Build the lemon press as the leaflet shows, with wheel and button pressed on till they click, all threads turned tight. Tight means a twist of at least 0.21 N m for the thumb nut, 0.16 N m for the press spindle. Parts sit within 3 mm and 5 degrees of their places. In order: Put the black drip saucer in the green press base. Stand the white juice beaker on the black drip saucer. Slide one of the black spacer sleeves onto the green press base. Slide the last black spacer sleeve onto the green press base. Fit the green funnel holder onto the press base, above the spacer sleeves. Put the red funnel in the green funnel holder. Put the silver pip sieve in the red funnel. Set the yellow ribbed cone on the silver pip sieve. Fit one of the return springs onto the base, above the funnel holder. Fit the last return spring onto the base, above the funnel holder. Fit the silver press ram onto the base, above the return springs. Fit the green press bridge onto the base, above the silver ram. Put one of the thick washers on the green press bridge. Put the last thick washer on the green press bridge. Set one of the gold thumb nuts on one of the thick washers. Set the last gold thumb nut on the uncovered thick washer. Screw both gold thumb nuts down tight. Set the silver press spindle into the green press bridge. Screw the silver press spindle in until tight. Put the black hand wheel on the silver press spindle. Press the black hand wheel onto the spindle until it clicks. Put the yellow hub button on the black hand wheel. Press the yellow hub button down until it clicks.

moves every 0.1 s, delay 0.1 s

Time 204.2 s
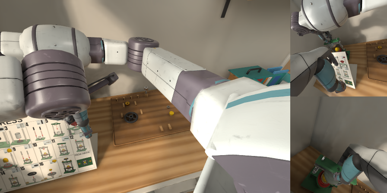C542 R375591366501600500471500596015t522533653i523583654m509555578e493555372 L443588313500600500578500438046t521488653i521397655m508446593e373508230 E448542

Rt500499500
Rt500499500i500500499
Rt500497500i499503500
Rt500492500i499507500m500499504
Ri499508500m500499507
Ri499504500m500500507
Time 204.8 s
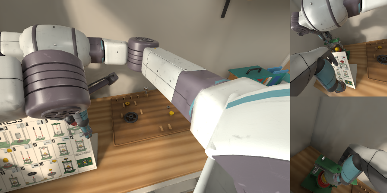C542 R375591366501600500471500596023t521528653i522588654m509555579e493555372 L443588313500600500578500438046t521488653i521397655m508446593e373508230 E448542

Rt500499500i500501500m500500508
Rm500500507
Rm500500506
hold
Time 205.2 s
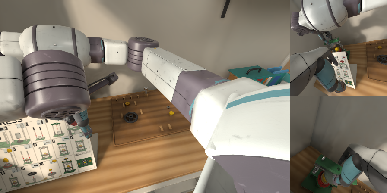C542 R375591366501600500471500596029t521524653i522592654m509554590e493555372 L443588313500600500578500438046t521488653i521397655m508446593e373508230 E448542

hold
R500495500
R500491500
R500488500
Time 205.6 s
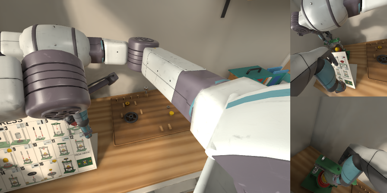C542 R375590366501600500471500596029t521524653i522592654m509554593e493555372 L443588313500600500578500438046t521488653i521397655m508446593e373508230 E448542

R500490500
R500493500
hold
hold
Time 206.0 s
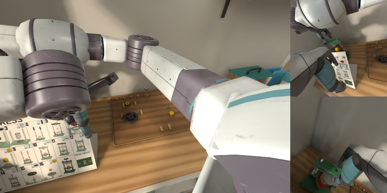C542 R375586366501600500471500596029t521524653i522592654m509554593e492553372 L443588313500600500578500438046t521488653i521397655m508446593e373508230 E448542

hold
Rt500499500i500502501
Rt500491502i499511502
Rt500478502i499523501
Rt500471500i500527499
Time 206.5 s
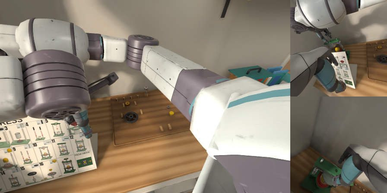C542 R375586366501600500471500596039t521518655i521600656m509554593e492553372 L443588313500600500578500438046t521488653i521397655m508446593e373508230 E448542

Rt500473496i501524496
Ri501514497
Rt500493498
hold
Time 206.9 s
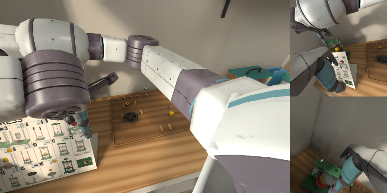C542 R375586366501600500471500596083t521488652i522629653m509554593e492553372 L443588313500600500578500438046t521488653i521397655m508446593e373508230 E448542

hold
R511501504t500508501i500497501
R523501508500499500500t500512501i500493502e524499510
R534501512500498500500t500513501i500491502e535499513
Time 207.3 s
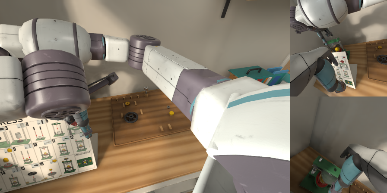C542 R377586367501600500471500596083t521489652i522629653m509554593e494553372 L443588313500600500578500438046t521488653i521397655m508446593e373508230 E448542

R542501513500498500500t500511500i500490501e543501514
R552504515500497500500t500511500i500490500e554502515
R558507516500496500500t500510500i500490500e563503514
R561508516499495500500t500510496i499490500e568504510
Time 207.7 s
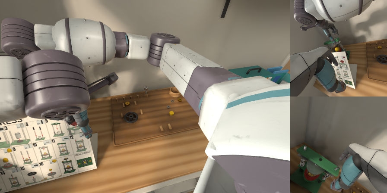C542 R398588373500600502466499594057t521507653i522614655m509554593e513553379 L443588313500600500578500438046t521488653i521397655m508446593e373508230 E448542

R563510515499495500500t501511488i499490496e571502506
R563514514500495500500t502510483i500490491e574499502
R562516513500495500500t502507485i502491486
R562517512500494500500t501506492i503492485
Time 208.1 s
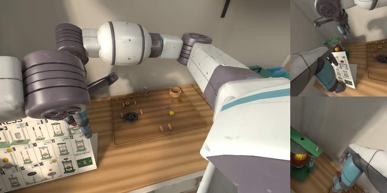C542 R425593380500600502459498591035t523521639i522599648m509554593e544554382 L443588313500600500578500438046t521488653i521397655m508446593e373508230 E448542

R562519512500494500500t500508497i502492490
R561520512500494500500
R561521512499494500500t500501499i500497499
R560522512499494500500i501496500
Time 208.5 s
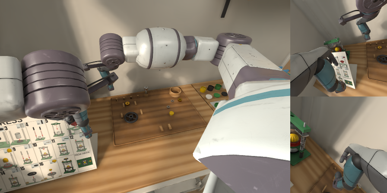C542 R452601385499600503451497587022t524529634i525590635m509554593e577553376 L443588313500600500578500438046t521488653i521397655m508446593e373508230 E448542

R560523511500494500500
R560524511500494500500t500501500i500499500
R559524512500494500500t500503500i500497499m500500499
R558525512500494501500t500501500i500499500m499500500e550476462
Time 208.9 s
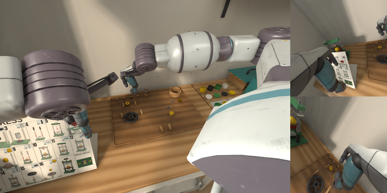C542 R478611390499600503443497582022t524528633i525587635m509554593e606544363 L443588313500600500578500438046t521488653i521397655m508446593e373508230 E448542

R558527511500495501500t500501500i500498500
R558528511500496501500t500501500i500501500m500500501
R558529511499496500500
R556530512499496500500
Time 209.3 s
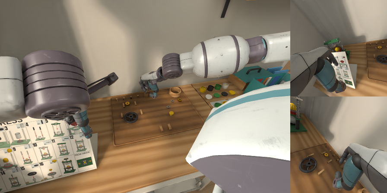C542 R503624395498600504437496577019t524530633i525585635m508554593e625534347 L443588313500600500578500438046t521488653i521397655m508446593e373508230 E448542

R554532513500497500500
R550534512e512490483
R544534510e509497488
R533532508e504502495
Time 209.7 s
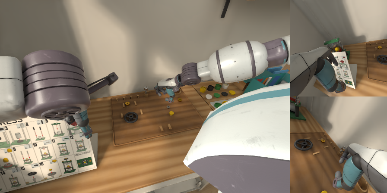C542 R526638400498600503434496575019t524531633i525586635m509554593e633526337 L443588313500600500578500438046t521488653i521397655m508446593e373508230 E448542

R522529506500500500500e501506500
R511524503
R504518501
R500510500
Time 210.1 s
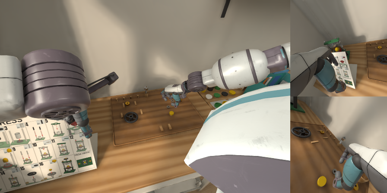C542 R535649402498600503434496575019t524531633i525586635m509554593e634528336 L443588313500600500578500438046t521488653i521397655m508446593e373508230 E448542

hold
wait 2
R500500500
hold
hold
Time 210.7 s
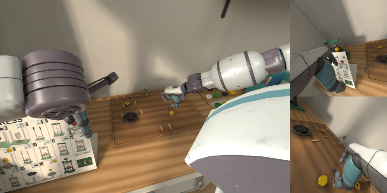C542 R534651402498600503434496575019t524531633i525586635m509554593e634529337 L443588313500600500578500438046t521488653i521397655m508446593e373508230 E448542

R500506500
R500512500
R500514501
R501513501
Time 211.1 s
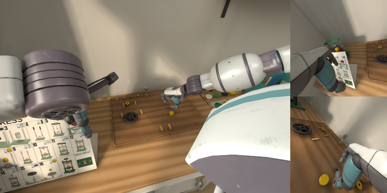C542 R534654402498600503434496575019t524531633i525586635m509554593e633531337 L443588313500600500578500438046t521488653i521397655m508446593e373508230 E448542

R500511500
R500508500
hold
R500501500
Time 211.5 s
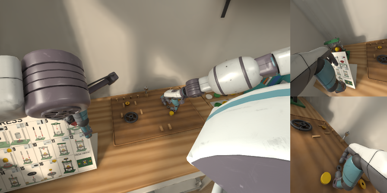C542 R535658403498600503434496575019t524531633i525586635m509554593e632533339 L443588313500600500578500438046t521488653i521397655m508446593e373508230 E448542

hold
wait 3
R500501500
hold
R500502500
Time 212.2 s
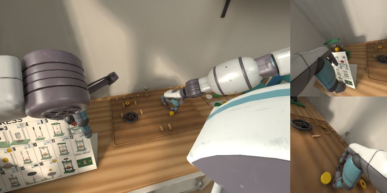C542 R534659403498600503434496575019t524531633i525586635m509554593e632534339 L443588313500600500578500438046t521488653i521397655m508446593e373508230 E448542

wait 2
Rt500501500i500498500
Rt500505500i500495500
hold
Ri500495500
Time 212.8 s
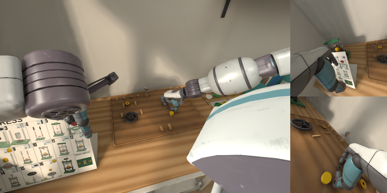C542 R534659403498600503434496575017t524532633i525584635m509554593e632534339 L443588313500600500578500438046t521488653i521397655m508446593e373508230 E448542

Ri500495500
R500501500t500501500
Rt500502500i500495500
Rt500503500i500496500
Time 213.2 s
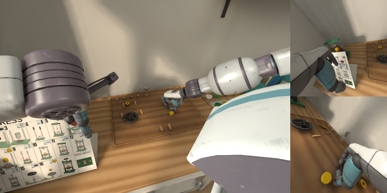C542 R534659403498600503434496575010t524536633i526578635m509554593e632534339 L443588313500600500578500438046t521488653i521397655m508446593e373508230 E448542

Rt500503500i500496500
Rt500499500i500500501
Rt500501499i500498499m500500498
Rt501502499m500499496
